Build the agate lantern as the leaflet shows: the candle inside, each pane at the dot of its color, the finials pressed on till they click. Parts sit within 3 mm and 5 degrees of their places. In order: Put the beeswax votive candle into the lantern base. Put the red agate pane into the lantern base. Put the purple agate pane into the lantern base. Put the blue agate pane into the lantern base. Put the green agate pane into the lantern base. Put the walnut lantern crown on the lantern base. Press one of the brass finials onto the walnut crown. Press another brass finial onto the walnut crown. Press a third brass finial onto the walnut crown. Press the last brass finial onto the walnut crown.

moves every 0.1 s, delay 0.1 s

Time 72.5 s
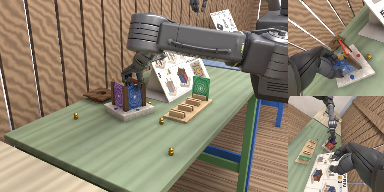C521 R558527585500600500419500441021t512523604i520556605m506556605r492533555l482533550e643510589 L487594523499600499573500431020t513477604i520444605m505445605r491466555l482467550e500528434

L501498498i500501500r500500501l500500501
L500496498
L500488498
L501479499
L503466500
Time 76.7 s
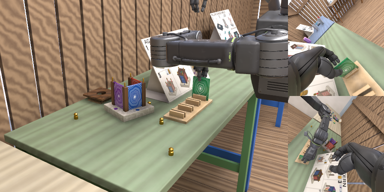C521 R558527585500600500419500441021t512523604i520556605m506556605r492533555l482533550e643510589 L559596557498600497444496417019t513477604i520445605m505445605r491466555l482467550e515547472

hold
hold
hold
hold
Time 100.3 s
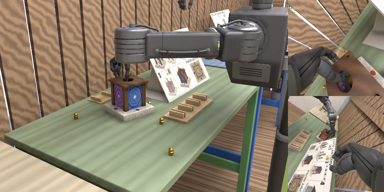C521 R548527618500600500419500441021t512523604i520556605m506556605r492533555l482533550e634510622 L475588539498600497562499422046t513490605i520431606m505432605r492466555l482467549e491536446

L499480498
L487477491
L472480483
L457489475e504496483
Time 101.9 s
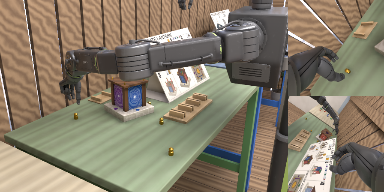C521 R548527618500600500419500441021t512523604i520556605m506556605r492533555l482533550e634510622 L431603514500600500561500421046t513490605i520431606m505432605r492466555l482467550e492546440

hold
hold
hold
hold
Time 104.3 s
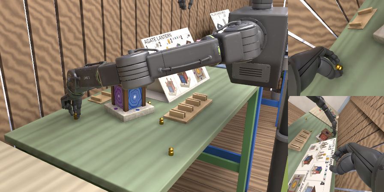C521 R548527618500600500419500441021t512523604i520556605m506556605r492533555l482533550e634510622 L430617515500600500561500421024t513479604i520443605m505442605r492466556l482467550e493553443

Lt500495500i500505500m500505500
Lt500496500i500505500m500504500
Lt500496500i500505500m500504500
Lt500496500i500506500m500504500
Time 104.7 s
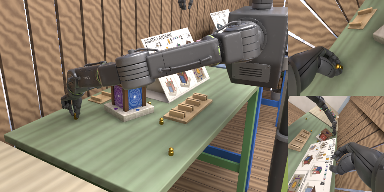C521 R548527618500600500419500441021t512523604i520556605m506556605r492533555l482533550e634510622 L430617514500600500561500421013t513474604i520450605m505448605r492466556l482467550e493552443

Lt500495500i500506500m500504500
Lt500499500i500502500m500501500
Lt500494498i499503498m500502499r500500499
Lt501489496i498505498m500504498r500500497l500500498
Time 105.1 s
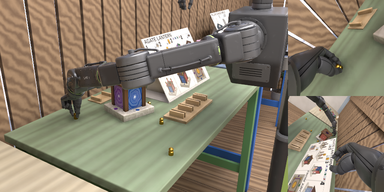C521 R548527618500600500419500441021t512523604i520556605m506556605r492533555l482533550e634510622 L430617515500600500561500421009t513473605i520453606m505450606r492466556l482467550e493552443

Lt501485495i498506497m500506497l501500498
L501498499t501487495
L501490499t501487496i499508497m499507497r500500498l501500498
L503479500r500500498
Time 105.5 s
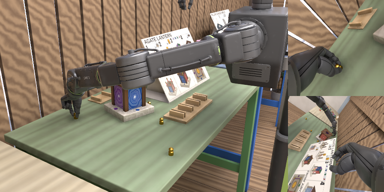C521 R548527618500600500419500441021t512523604i520556605m506556605r492533555l482533550e634510622 L430617514500600500561500421007t513471604i520453605m506450605r492466553l483467548e493552443

L510468504r500500498l500500498
L520462510e500479490
L530457515i498505498r500500498l500500498e500476490
L537455519e500475492
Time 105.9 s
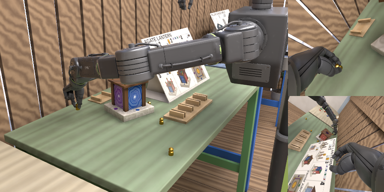C521 R548527618500600500419500441021t512523604i520556605m506556605r492533555l482533550e634510622 L434606517499600500561500421006t513471604i520455605m505451605r492466551l482467546e493548440

L542455521
L544457522i499506498r500499498l500499499
L545458522
L545459522
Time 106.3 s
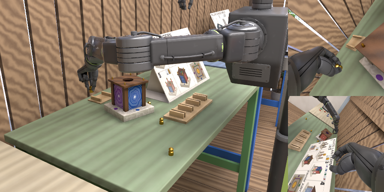C521 R548527618500600500419500441021t512523604i520556605m506556605r492533555l482533550e634510622 L448591524499600500561501421006t513471604i520454605m505451605r492466549l482467544e493540437

L542463521
L538469519r499499499l500499499
L530482514
L521494510
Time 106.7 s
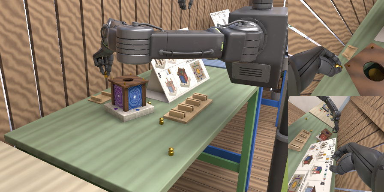C521 R548527618500600500419500441021t512523604i520556605m506556605r492533555l482533550e634510622 L462579531499600500561500421005t513471604i521454605m505451605r492465548l482466543e493534438

L512501504
hold
hold
hold
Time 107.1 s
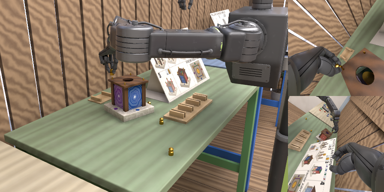C521 R548527618500600500419500441021t512523604i520556605m506556605r492533555l482533550e634510622 L466579533500600500561500421005t513471604i521454605m505451605r491465547l482465543e492534440

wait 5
L501502499502500503500
L502505498504500505500
L502506498
L502505498
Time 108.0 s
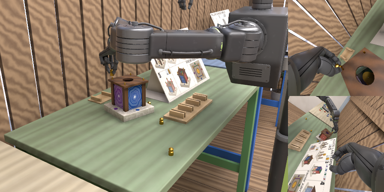C521 R548527618500600500419500441021t512523604i520556605m506556605r492533555l482533550e634510622 L466580533497600502561503421005t513471604i521454605m505451605r491465547l482465543e492534439

L501504499501500501500
L501504499
Lm500508497r500499499
L501501499
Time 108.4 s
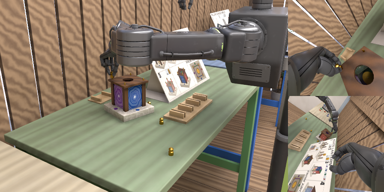C521 R548527618500600500419500441021t512523604i520556605m506556605r492533555l482533550e634510622 L466582533495600504561506421005t513471604i520455605m505451605r491465547l482465543e493536438

hold
hold
L501502499t501485494i498507497m500509495
L501504499t502480492i497510496m500511494e500497501
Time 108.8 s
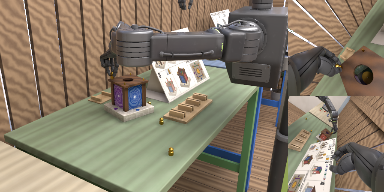C521 R548527618500600500419500441021t512523604i520556605m506556605r492533555l482533550e634510622 L466582533495600504561506421005t513471604i520455605m505451605r491464547l482465543e493536438

L501506499e499499503
L501506499t502479491m500512494
L501506499
L500507499
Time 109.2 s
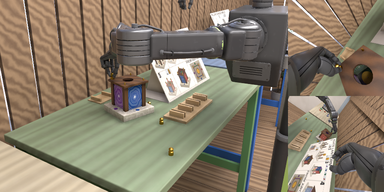C521 R549527618500600500419500441021t512523604i520556605m506556605r492533555l482533550e634509622 L466583533495600504561506421005t513470604i520455605m505451605r491464547l482465543e493535438

L500508499m499511494
hold
hold
hold
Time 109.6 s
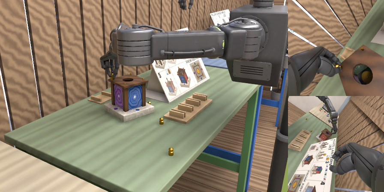C521 R549527617500600500419500441021t512523604i520556605m506556605r492533555l482533550e634509622 L466584533494600504561507421005t513470604i520455605m505451604r491464547l482465543e493536438

L500505499t502484494i498507497m499509496
L501504499t501494498i499502499m500503499
L500502499t500501500i500499500m500499500
L500500499t500501500i500499500
L500499499t500501500i500498500m500498500
L501496499t500502500i500497500m500497500
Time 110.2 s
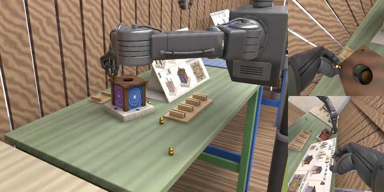C521 R548527618500600500419500441021t512523604i520556605m506556605r492533555l482533550e634509622 L466584533495600504561506421008t512473604i520454605m505450605r491464547l482465543e493536438

L501489499t500505500i500492500m500494500r500501501l500500501
L501480496t500509500i500486500m500492500l501502502
L504477486500501500500i500490500r500502505l500501504
L507479472500503500500t500503500r500501504l500501503
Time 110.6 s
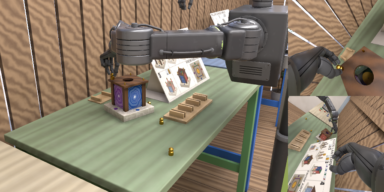C521 R548527618500600500419500441021t512523604i520556605m506556605r492533555l482533550e634509622 L466581533495600504561506421020t512477604i520446605m505444605r491465548l482466544e493535438

L510490456500507499500
L512502444499511499500r500500502l500500501
L513511438499513499500l501500501
L515516437499515499500r500500502l501500501
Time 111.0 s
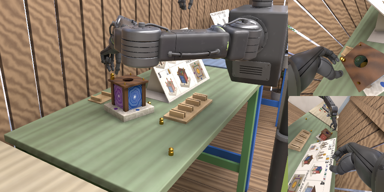C521 R548527618500600500419500441021t512523604i520556605m506556605r492533555l482533550e634509622 L469576521495600504555506417027t512481604i520441605m505441605r491466552l481467547e498534425

L518518438499515499500r500500502l500500501
L520518439499516498500l500500501
L524519441499516498500r500500502l500500501
L527519442499516498500l500500501
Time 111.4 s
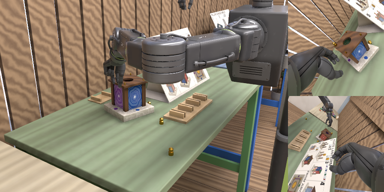C521 R548527617500600500419500441021t512523604i520556605m506556605r492533555l482533550e634509622 L475582499497600504540505408027t512481604i520441605m505441605r492466554l482467548e511537406

L531519444498515499500
L534519446498515499500l501500501
L538519449498516499500e550500473
Re500500500 L542519452499516499500e551502476
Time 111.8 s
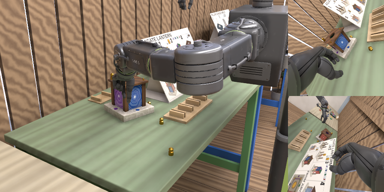C521 R548527617500600500419500441021t512523604i520556605m506556605r492533555l482533550e634509622 L485589480498600503522503403027t512481604i520441605m505441605r492466555l482467549e528538393

L545518455499516499500
L548518458499516499500
L550519459498516499500
L549520461498515498500e550498490
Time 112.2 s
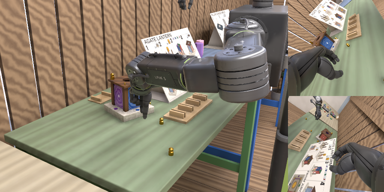C521 R548527617500600500419500441021t512523604i520556605m506556605r492533555l482533550e634509622 L500595464498600502503502400027t512481604i520441605m505441605r492466555l482467550e546538385

L544521465498511499500e546498494
L537523471499508499500e539498496
L524524481
L513522490
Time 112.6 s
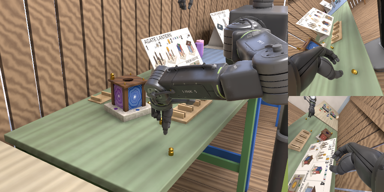C521 R548527617500600500419500441021t512523604i520556605m506556605r492533555l482533550e634509622 L515602452499600500489500401027t512481604i520441605m505441605r492466555l482467550e563537383

L505515496
hold
hold
hold
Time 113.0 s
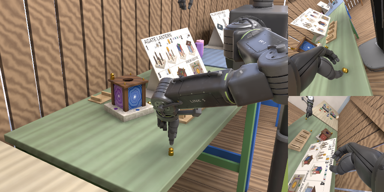C521 R548527617500600500419500441021t512523604i520556605m506556605r492533555l482533550e634509622 L518608449500600500487500401027t512481604i520441605m505441605r492466555l482467550e565537383

hold
L500510499
L499520498
L499525498500501499500
L500522499
